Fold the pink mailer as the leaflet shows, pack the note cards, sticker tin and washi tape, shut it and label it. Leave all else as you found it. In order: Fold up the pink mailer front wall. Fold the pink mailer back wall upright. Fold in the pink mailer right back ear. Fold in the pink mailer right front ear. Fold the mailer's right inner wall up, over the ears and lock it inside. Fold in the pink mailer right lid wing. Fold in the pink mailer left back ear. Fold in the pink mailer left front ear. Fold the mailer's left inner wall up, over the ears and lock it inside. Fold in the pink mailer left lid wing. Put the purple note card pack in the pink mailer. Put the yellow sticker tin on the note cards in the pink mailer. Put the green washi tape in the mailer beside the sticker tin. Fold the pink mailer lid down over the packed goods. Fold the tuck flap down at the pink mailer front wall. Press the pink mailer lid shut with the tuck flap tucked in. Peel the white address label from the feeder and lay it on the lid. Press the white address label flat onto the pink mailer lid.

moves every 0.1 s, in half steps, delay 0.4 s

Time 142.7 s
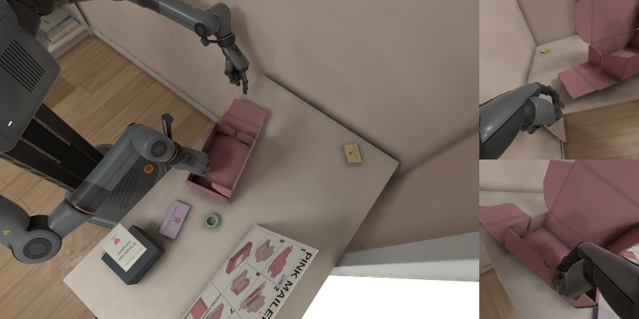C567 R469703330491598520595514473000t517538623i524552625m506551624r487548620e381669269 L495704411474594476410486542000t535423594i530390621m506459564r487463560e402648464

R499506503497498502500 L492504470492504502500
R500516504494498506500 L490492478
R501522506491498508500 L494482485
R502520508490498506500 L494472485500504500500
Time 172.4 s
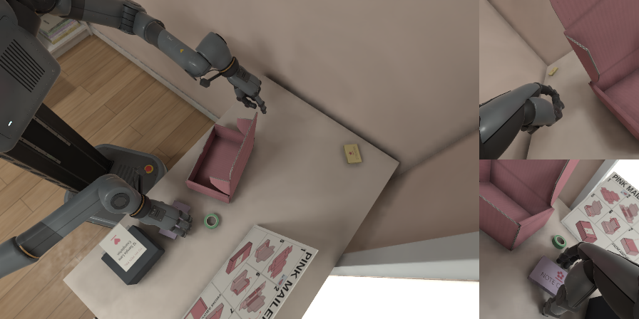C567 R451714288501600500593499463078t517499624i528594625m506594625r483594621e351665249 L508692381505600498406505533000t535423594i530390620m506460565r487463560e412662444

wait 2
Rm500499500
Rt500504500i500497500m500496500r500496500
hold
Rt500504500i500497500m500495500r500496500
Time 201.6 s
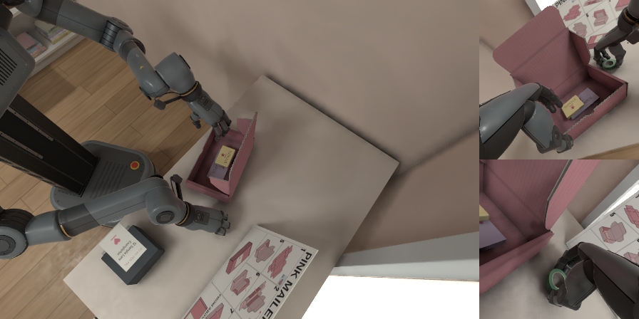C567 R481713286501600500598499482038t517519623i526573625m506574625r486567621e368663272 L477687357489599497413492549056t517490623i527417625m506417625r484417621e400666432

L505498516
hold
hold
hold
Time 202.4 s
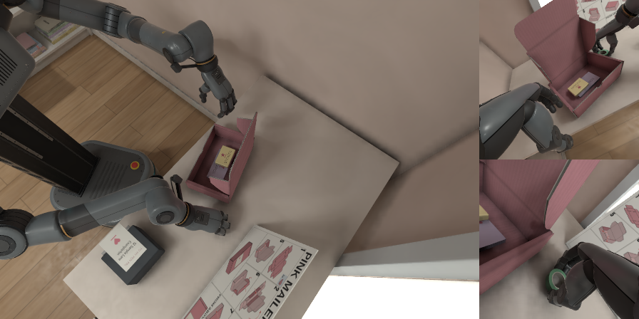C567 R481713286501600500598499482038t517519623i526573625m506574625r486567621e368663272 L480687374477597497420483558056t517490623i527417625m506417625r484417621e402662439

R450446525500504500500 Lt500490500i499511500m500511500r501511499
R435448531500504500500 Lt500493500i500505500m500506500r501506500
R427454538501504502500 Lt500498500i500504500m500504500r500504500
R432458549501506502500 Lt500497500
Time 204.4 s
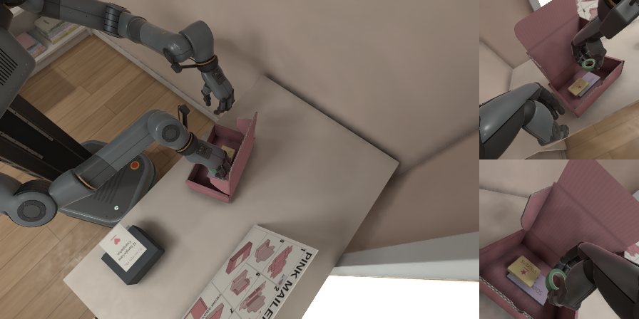C567 R483694326501600499595499468038t517519623i526573625m506574625r486567621e381658288 L480687374477597497420483558021t517472624i525435625m506435625r486434621e402662439

L500500500
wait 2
R505522497
R509542495
R505546497e501500497
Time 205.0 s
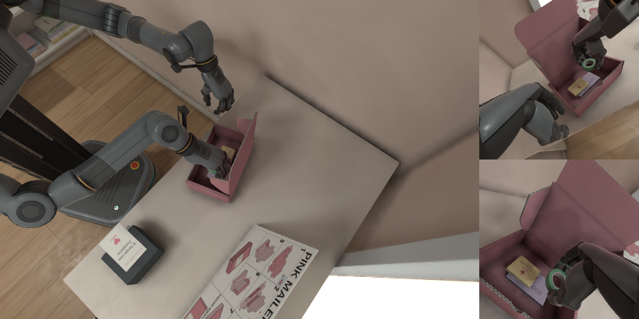C567 R483694325501600500595499468038t517519623i526573625m506574625r486567621e381659288 L480687374477597497420483558021t517472624i525435625m506435625r486434621e402662439

R502544499e503494489
R501542497e501498495
R500536500
R498522501 L500500500
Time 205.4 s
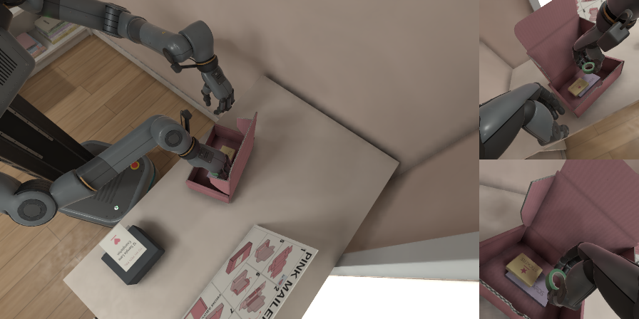C567 R484701325501600500595499468038t517519623i526573625m506574625r486567621e381659289 L480687374477597497420483558021t517472624i525435625m506435625r486434621e402662439

hold
hold
hold
R500502500
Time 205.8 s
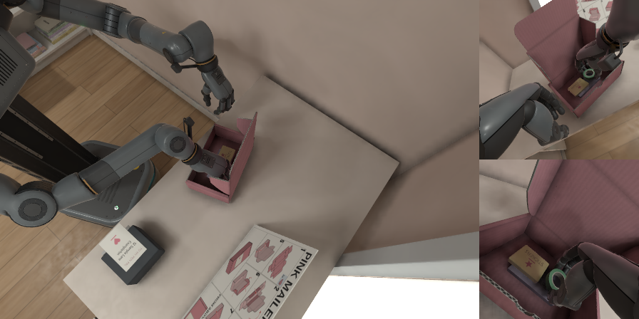C567 R484709325501600499595499468038t517519623i526573625m506574625r486567621e381659289 L481687374477597497420483558021t517472624i525435625m506435625r486434621e402662439

R500506500
R500508500
R500510500
R500508500
R500498500
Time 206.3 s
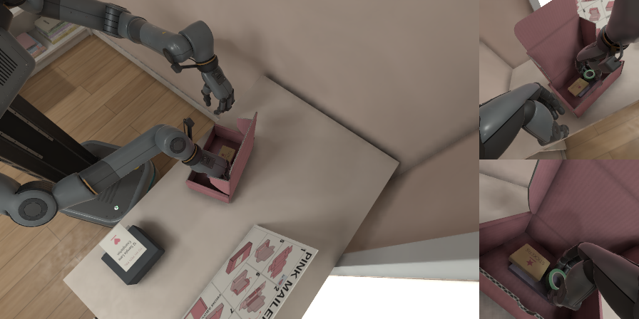C567 R484710325501600500595499468038t517519623i526573625m506574625r486567621e381659289 L481687374477597497420483558021t517472624i525435625m506435625r486434621e402662439

hold
hold
R499500498
hold
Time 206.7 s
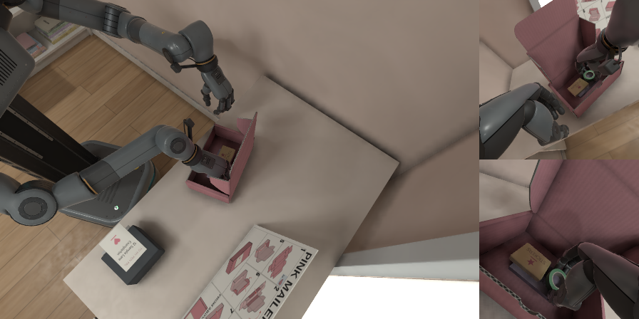C567 R484710325501600500595499468038t516519623i526573625m506574625r486567621e381659289 L480687374477597497420483558021t517472624i525435625m506435625r486434621e402662439

hold
Rt501506499i500497499m500497499
R500492500t500501500i500499500m500499500
R498466501t500499500i500501500m500501500r500501500
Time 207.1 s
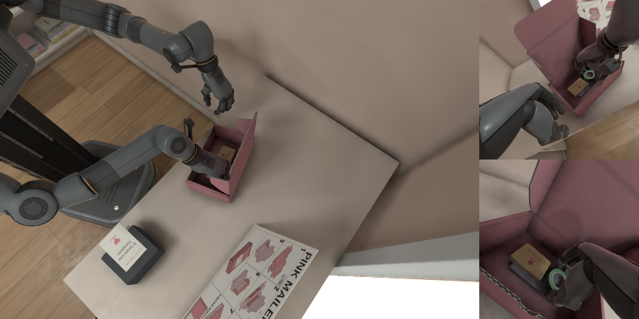C567 R484710325501600500595499468038t516519623i526573625m506574625r486567621e381659289 L480687374477597497420483558021t517472624i525435625m506435625r486434621e402662439

R495438503t500499500i500502500m500502500r500502500
R492424507t500498500i500502500m500503500r500503500
R491420508502498499500t500498500i500503500m500503500r500504500
R483412510502496496500t500492500i501509500m500508500r499513500
R476404514501494495500t500488500i501513500m500512500r499515501e502486476
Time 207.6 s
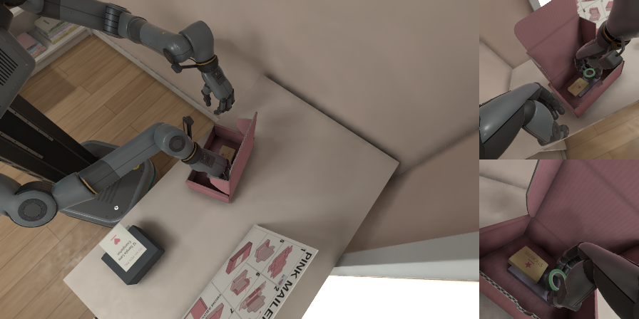C567 R484703325501600500595499468042t516517623i526574625m506576625r486568621e381658288 L481687374477597497420483558021t517472624i525435625m506435625r486434621e402662439

R474400515502494492500t500484500i502516500m500516500r498517501e505484476
R479400515504494491500t501483500i501514500m500517499r498518500
R487394510506494490500t501486499i501513500m500514499r498518499
R495394508506494490500
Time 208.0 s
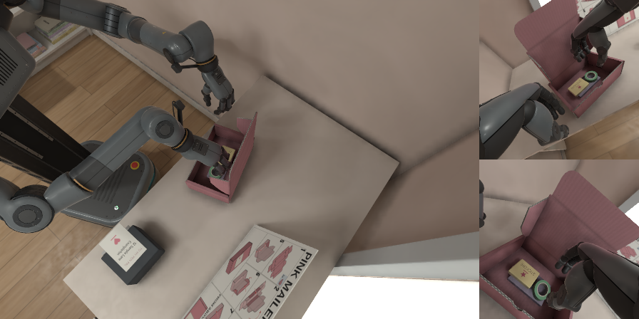C567 R481683328504600501596496471058t516509623i527584625m506584625r484580621e382656284 L481687374477597497420483558021t517472624i525435625m506435625r486434621e402662439

R502396503507494489500i500504499
R512398497507494489500t500499500 L502500499
R539420484507496491500e527456498 L503500494498498504500
R567446472504498495500 L506502490494496506500
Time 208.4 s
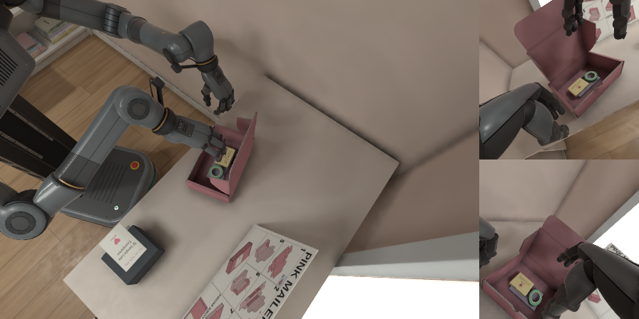C567 R478660330512599505596489475094t517491623i529602625m506602624r483601621e384652281 L480687374477597497420483558021t517472624i525435625m506435625r486434621e402662439

R589470462 L511504487492494507500
R597488459 L510504485492494507500
R599496460 L508508486494496506500
R598500466 L506512490498498504500
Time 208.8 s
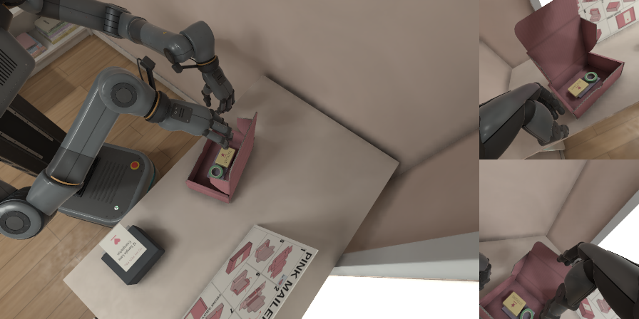C567 R486642327518598510596484477094t517490623i528598626m506603624r482603621e389643281 L481687373475597495420482557021t517472624i525435625m506435625r486434621e402662438

R589504471 L504516491498498501500
R580510478e526430552 L502518492
R564518483e519436552 L501520495500500500500
R537530488e510470536 L501522497
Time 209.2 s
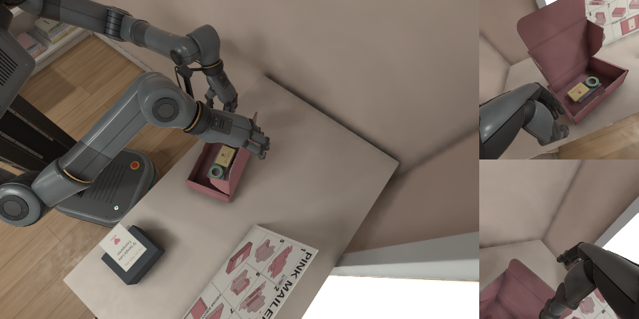C567 R507640319517598511596485478094t517490623i528598626m506603624r482603621e397631288 L483689370471595490419481555021t517472624i525435625m506435625r486434621e404662435

R515542494 L500522500
R505546497 L500522500
R500538500499500498500 L499518498
R498522501
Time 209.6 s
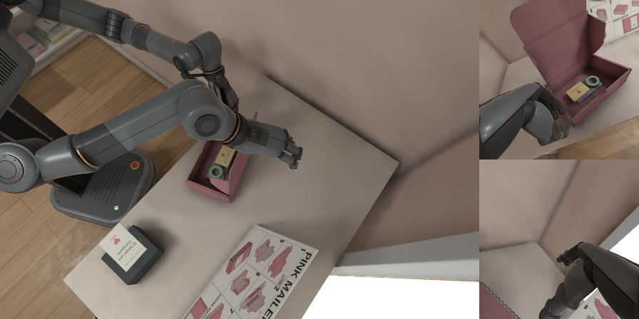C567 R521644315518598511596485478094t517490623i528598626m506603624r482603621e401618299 L483693368470595490419481555021t517472624i525435625m506435625r486434621e403663434

Li500498500
hold
Li500498501
R488502507 Li500498501
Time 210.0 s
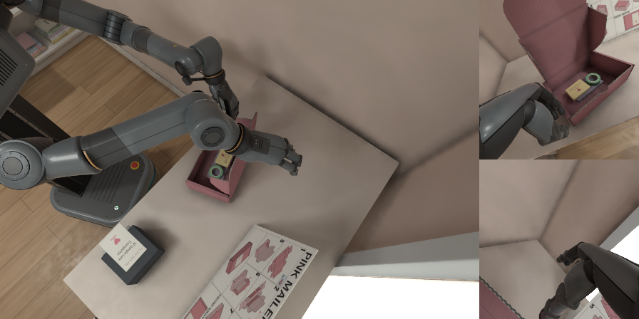C567 R521652315519598511596484478094t517490623i528598626m506603624r482603621e400622299 L484696368471595489419481555020t517472624i525436624m506435625r486434621e403664434

R462500518499500498500e483556459 Li500497501
R440496524498502497500e472574449
R427500526497502495500
R422508532496500493500 Li500496501
R419520536495502491500
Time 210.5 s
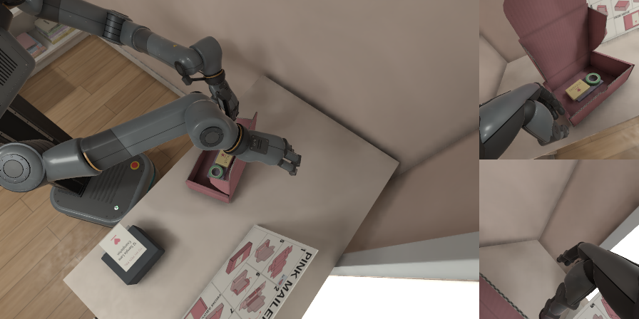C567 R519652316519598510596484478094t517490623i528598626m506603624r482603621e399628295 L484696368471595489419482555020t517472624i525436624m506435625r486434621e403664434

R419528536495502491500
R423540534493502488500 Li500496501
R426548532491502484500
R432558531489504481500t501498499e450554483
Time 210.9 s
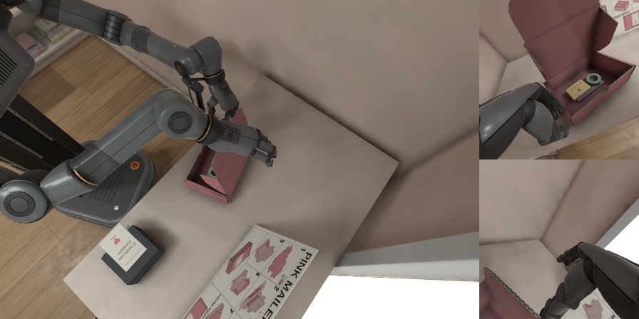C567 R503652322525597507595477477092t517492623i528598626m506603624r482603621e390644285 L484696368471595489419481555020t517472624i525436624m506435625r486434621e403664434

R437566528488506479500t501497499 L501500502i500501500
R446572523487506478500 L508488505502504499500
R455572522487504478500 L518476508503508498500
R468560517490504483500 L539468503507518496500i500501500
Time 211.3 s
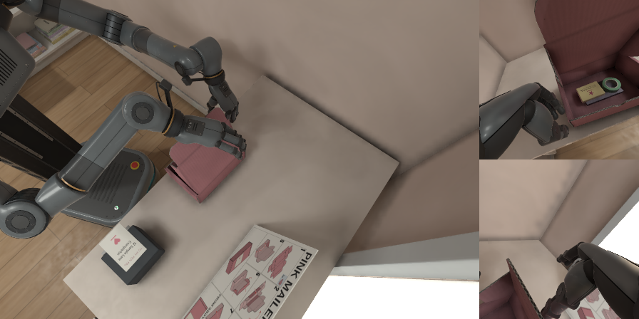C567 R487661329536593500591465477092t516492623i528598626m506603624r482603621e379657280 L483697368471595489419481555022t517472624i525432625m506435625r486434621e403664434

R482540508494502490500t500499500 L558464496509528492500
R489530504497502495500 L568470486510532489500
R493526504498502497500 L567480477510532489500
R493522504498500497500t500493498 L561484469510532489500
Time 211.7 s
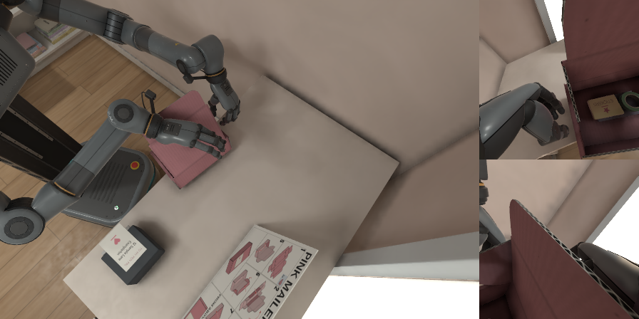C567 R476675333551586489582448477093t517491623i528598626m506603624r482603621e370666280 L486693369471595493421481558021t517472624i525434625m506435625r486434621e407660432

R493520504496500498500t500492497 L552488462512534488500
R495520503496502498500t500491497e499500498 L535498449511534487500
R497518502t500490497 L519506433508532486500
R497522499499500498500t501489497 L504516421508532486500
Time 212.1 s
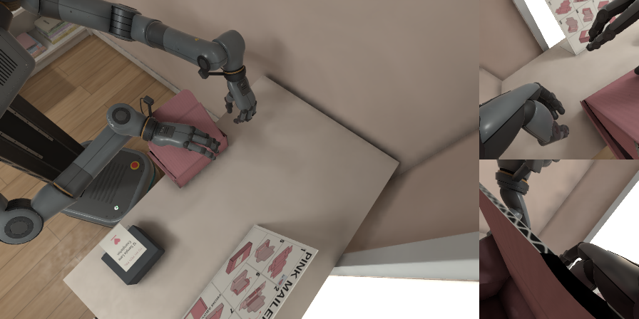C567 R474680334555583487579444477088t517496624i528598626m506603624r482603621e367668280 L501687366478597506436481574021t517472624i525434625m506435625r486434621e420646420

R497524499499500498500t501488496 L499520415508532486500
R497530499497502499500t502487496 L496532430506524490500
R499532498497502499500 L496542454503514494500
R500528500t502486496 L498534478501506497500
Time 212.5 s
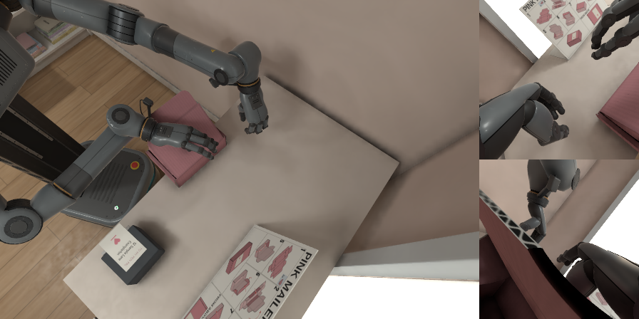C567 R473682335557581485578441478088t516496624i528598626m506603624r482603621e367668280 L508687354490598518455480587021t517472624i525434625m506435625r486434621e424637404

Rt503485496
hold
R504520500499500498500t504485497
hold
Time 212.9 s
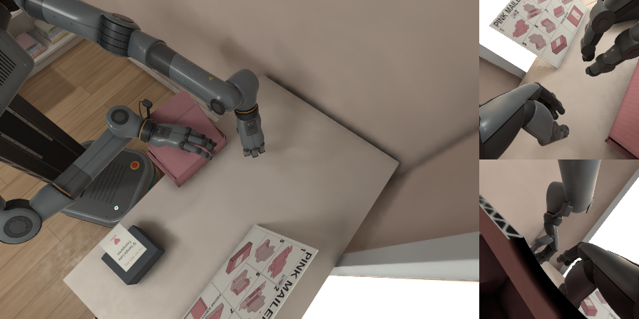C567 R472684335558580484577440478085t516499623i528598626m506603624r482603621e366669280 L507694341500597522468479592021t517472624i525434625m506435625r486434621e423635393

Rt505486497
hold
Rt505487497
L504504500
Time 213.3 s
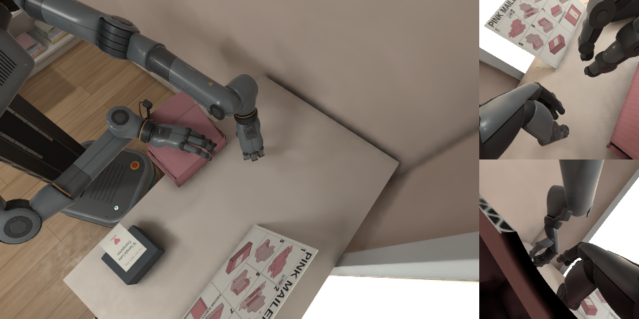C567 R472684335558580484577439478085t516499623i528598626m506603624r482603621e366669280 L507694341500598522468479592021t517472624i525434625m506435625r486434621e423635393

Rt506487498 L505506501
Rt506488498
L504504500
Rt506489498
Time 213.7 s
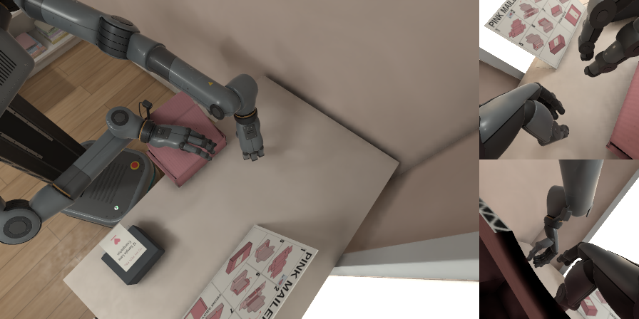C567 R472684335558580484577440478085t517499623i528598626m506603624r482603621e366669280 L507694341500598522468479592021t517472624i525434625m506435625r486434621e423635392

hold
Rt506490499
Rt504490499
Rt504491499
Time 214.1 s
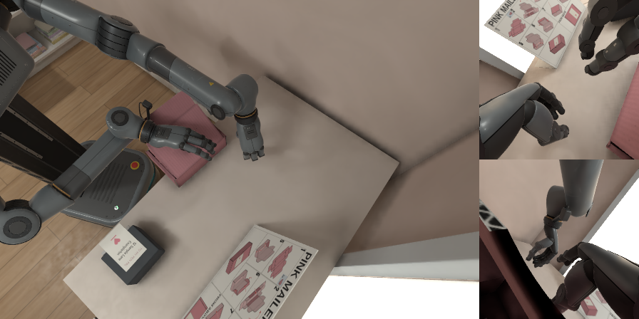C567 R472684334558580484577440479084t517500623i528598626m506603624r482603621e366669280 L507694341500598522468479592021t517472624i525434625m506435625r486434621e423634392

hold
Rt503491498
Rt503492499
Rt503493499
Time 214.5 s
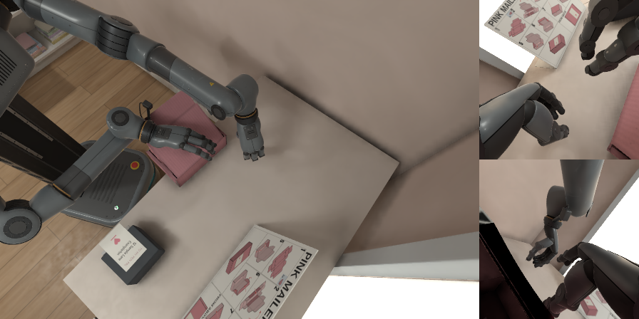C567 R472684335558580484577439478082t520502624i528599626m506603624r482603621e366669280 L507695341500598522468479592021t517472624i525434625m506435625r486434621e423634392

hold
Rt501492499
hold
Rt500491499
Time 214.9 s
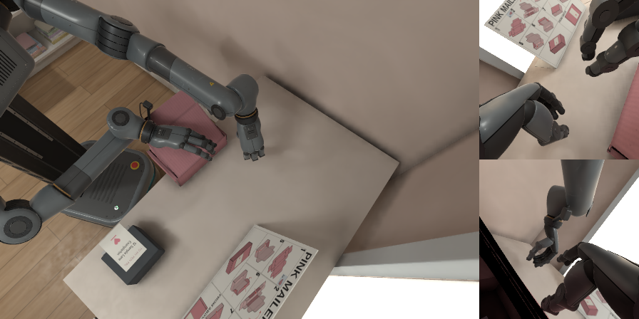C567 R472685335559579484576439478080t521504624i528599626m506603624r482603621e366669280 L507695341500598522468479592021t517472624i525434625m506435625r486434621e423634392

hold
Rt499491499
hold
Rt499492499
Rt498491499
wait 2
Rt498491499
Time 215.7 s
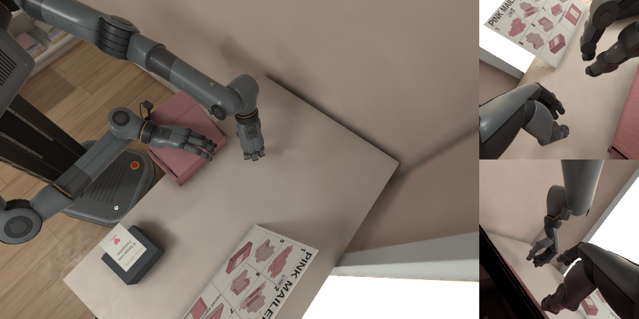C567 R472685335559579484576439478080t520504624i528599626m506603624r482603621e366669280 L507695341500598522468479592021t517472624i525434625m506435625r486434621e423634392

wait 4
Rt498491498
hold
Rt498491499
Rt498492499
hold
Rt498491499
hold
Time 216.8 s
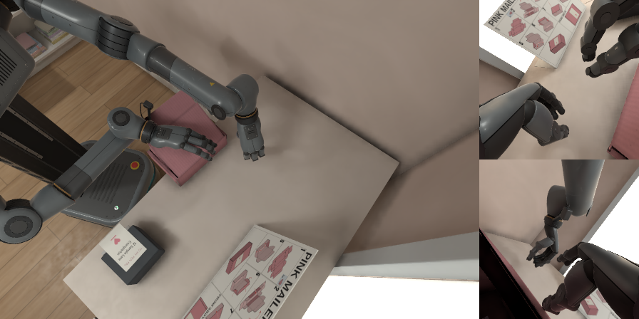C567 R472685335559579484576439478079t518505624i528599626m506603624r482603621e366669280 L507695341500598522468479592021t517472624i525434625m506435625r486434621e423634392

hold
Rt499491499
hold
hold
hold
hold
hold
hold
hold
hold
hold
Rt500491498
hold
Rt500491499
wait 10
Rt500491499
hold
hold
hold
hold
hold
hold
hold
Rt501490498
hold
Rt501491499
hold
hold
R502510499
hold
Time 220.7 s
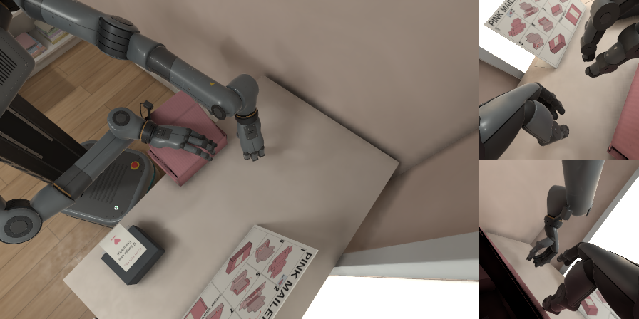C567 R472685335559579484576439478080t519505625i528600625m506603624r482603621e366669280 L507695341500598522468479592021t517472624i525434625m506435625r486434621e423634392

hold
hold
hold
hold
hold
Rt500491499
hold
hold
hold
hold
hold
hold
hold
hold
hold
hold
hold
hold
hold
Rt499490498
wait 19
Rt498491499
hold
hold
hold
hold
hold
hold
hold
Rt499490499
hold
hold
Rt499491499
hold
hold
hold
hold
hold
hold
hold
hold
hold
L492492530491496512500
L481482562483492522500
L474482578481492523500
L467486575481492523500
L460494563483494522500
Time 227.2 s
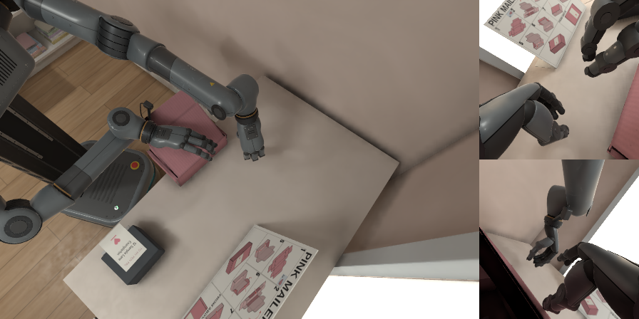C567 R472685335559579484576439478080t519505625i529601625m506603624r482603621e366669280 L507694341499598521468480593021t517472624i525434625m506435625r486434621e423636395

L454502552486494520500
L452508545487496517500
Rt500491499 L455514538489496516500
L468522521
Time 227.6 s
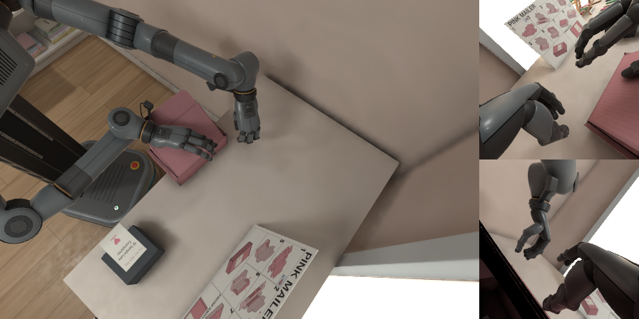C567 R472685335559579484576439478080t518505625i529601625m506603624r482603621e366669280 L500691356482598507465487593021t517472624i525434625m506435625r486434621e421645414

L485526502498500504500
L495518496
hold
Rt500491499
